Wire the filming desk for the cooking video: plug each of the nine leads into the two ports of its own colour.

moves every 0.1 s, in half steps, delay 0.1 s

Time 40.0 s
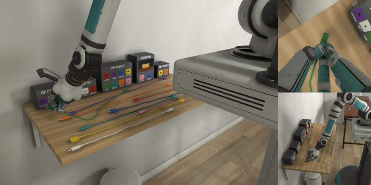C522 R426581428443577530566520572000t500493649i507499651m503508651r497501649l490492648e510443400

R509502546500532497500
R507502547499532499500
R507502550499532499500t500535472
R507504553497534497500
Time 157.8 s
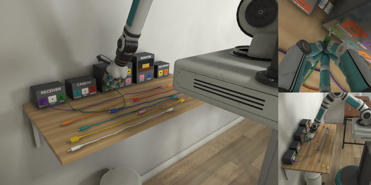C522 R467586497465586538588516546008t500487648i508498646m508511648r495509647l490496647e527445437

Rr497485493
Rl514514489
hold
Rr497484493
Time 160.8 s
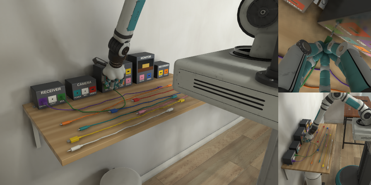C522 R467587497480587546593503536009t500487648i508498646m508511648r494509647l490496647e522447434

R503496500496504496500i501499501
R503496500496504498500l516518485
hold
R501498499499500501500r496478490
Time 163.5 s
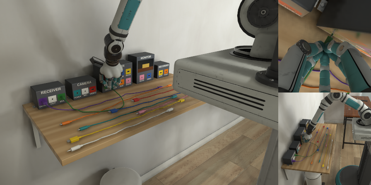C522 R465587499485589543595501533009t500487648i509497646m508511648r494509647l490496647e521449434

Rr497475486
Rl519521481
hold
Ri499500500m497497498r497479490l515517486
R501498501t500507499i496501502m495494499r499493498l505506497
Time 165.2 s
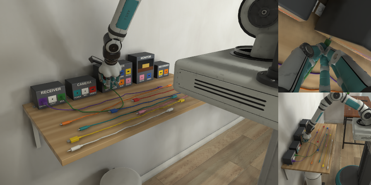C522 R463587500485589542594500533007t500491648i502501647m503511652r492512649l489496648e521450435

Rm492488493r503491495l506503496
Rt500506496i499504498
Rm491488494r504491495l508503496
Rt500506496i500504498
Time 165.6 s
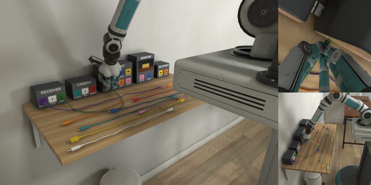C522 R463587501485589543595500533008t500489648i503500647m502510651r490512649l487496648e521450435

R498498504t500505497m491489494
R500498506i500503499r504491495
R499496508
R498496510i500503499r504491495
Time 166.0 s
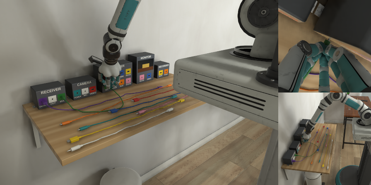C522 R463587501485589542594500533009t500489647i504500647m502511652r490512649l487496648e521450435

Rm490488493r504491495l510503495
R497498508t500504497i501503499
hold
Rr505491495
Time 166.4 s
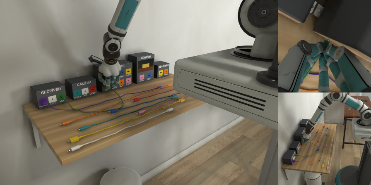C522 R463586501485589542594500533009t500489647i505500647m500510651r488512649l485496649e521450435

Rr505491495
Ri501504500r504491495
R500498506t500504498i501504500
R504498499i501503499
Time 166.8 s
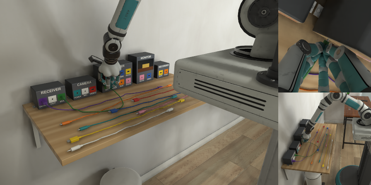C522 R463586501485589542594500533009t500489647i505500647m499510650r488512649l485496649e521450435

R507498493
R507498493r504492495
R506498495t500503498i500503499m492493495r503493495l509504495
Rt500497500i504501500m497500499r500497497l504503497
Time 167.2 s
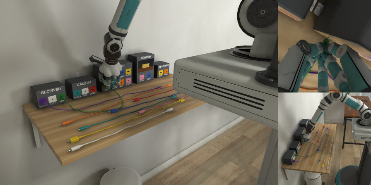C522 R463586501485589543595501533005t500490646i510501648m497504648r487510648l488494649e521449435

Rt500488500i512498499m505510500r495502498l496501498
Rt500484500i517496499m509515500r493505499l492499498
Rt500488500i515496499m509516501r494505499
Rt500495500i514494501m509510499r499506500
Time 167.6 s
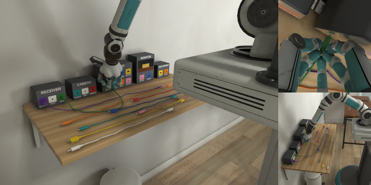C522 R464587500485589543595501533021t500477646i514501644m500511647r483513646l484494646e521449435

Rt500500501r502504500
R495494507501498501500t500502500i513492504m504500499r503502500
R497494505504498502500t500502500i513491505m504500500r503500500
R501492501507496505500t500502500i514490505
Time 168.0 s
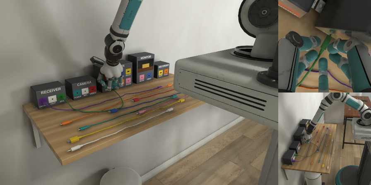C522 R465587499483588544594501533028t500476647i516500643m508517646r484518646l480493646e521449435

R504490499507494505500i513489505
R509492495507494505500t500501500i511489504m502500500r501500500
R512496492508496506500t500501500i509490504r501500500
R512496492509494508500r502500500
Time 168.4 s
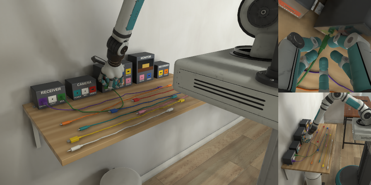C522 R465585499478584549593503537027t500477647i523491647m510517646r485517646l480493646e522447434

R509496495511494506500i503497502
R507498496511494506500i498503499
R504500496509494508500t500501500i493506498m501500500
R504500499508494506500i493507497r501500500
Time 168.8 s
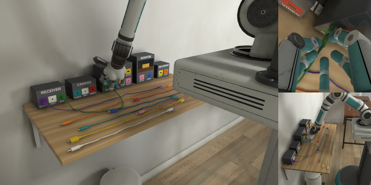C522 R466585498471579554591505541026t500478647i527488649m511517646r487517646l480493646e523446433

R503498500507496505500i494505498
hold
hold
R501502501500500503500
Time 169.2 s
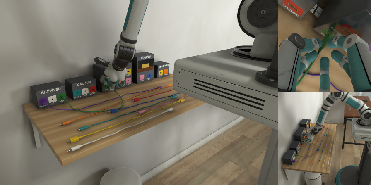C522 R466585498468576556590506543026t500479647i520494646m512517646r488517646l480493646e523447434

R498506504500498503500
R498508504
R500504503
R501500501
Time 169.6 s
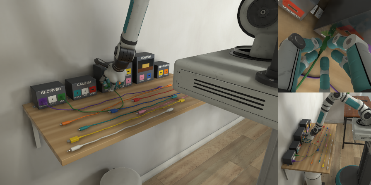C522 R465587499466576556589507544026t500479647i520494646m512517646r488517646l480493646e522448435

hold
Rt500502500i499500500m499499500r500499500l501501500
Rt500505500i496501500m497496500r502496500l504502500
hold
R503500500t500505500i496501500m497496500r503496500l504502500
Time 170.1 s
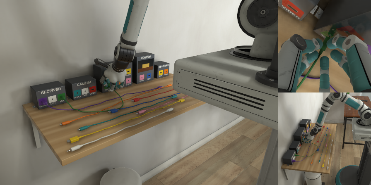C522 R465587499466576556589507544021t500482647i518494646m511515647r488516647l482494646e522448435

Rt500505500i495501500m497496500r503496500l504501500
R503498500t500505500i496501500m497496500r503496500l504501500
Rt500505500i495502500m497496500r503496500l505501500
Rt500505500i495502500m497495500r503496500l505502500
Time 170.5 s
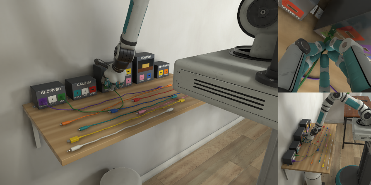C522 R465587499466576556589507544010t500488647i513495647m507510647r491511647l486495647e522448435

Rt500505500i495502500m497495500r503496500l505502500
Rt500506499i494502499m496494501r504495499
Rt500506499i492503501m495494501r501499499l501500499
Rt500504498i491503500m495493499r503496497l505502497
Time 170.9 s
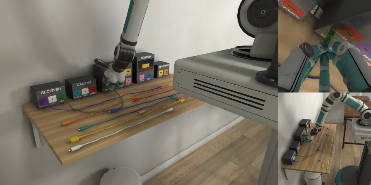C522 R465587499466576556589507544005t500491648i512497649m506508650r493510648l488496648e522448435

Rt500505496i492502494m495492492r505493495l508503495
Rt500505496m495492492
Rr505493496l508503496
hold
